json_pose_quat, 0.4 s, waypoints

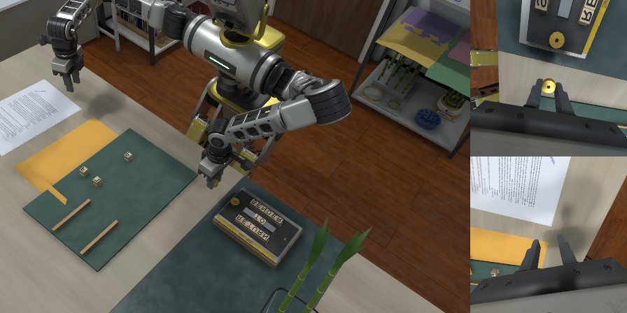R 350 -400 120, 0 0 -100, -91 -42 0, 35. L 323 174 87, 0 -1 -100, 100 0 0, 24. Base. Camera 932 555 1075, -56 -30 -77, -60 79 13
{"right": {"position": [0.350, -0.400, 0.120], "rotation": [0.001, -0.844, 0.537, -0.001], "gripper": 0.035}, "left": {"position": [0.323, 0.174, 0.087], "rotation": [0.002, 0.707, 0.708, -0.002], "gripper": 0.024}, "base": [0.000, 0.000, 0.000]}

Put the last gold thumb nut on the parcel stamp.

{"right": {"position": [0.350, -0.400, 0.119], "rotation": [0.000, -0.844, 0.537, -0.001]}, "left": {"position": [0.322, 0.318, 0.087], "rotation": [0.002, 0.594, 0.804, -0.001], "gripper": 0.020}}
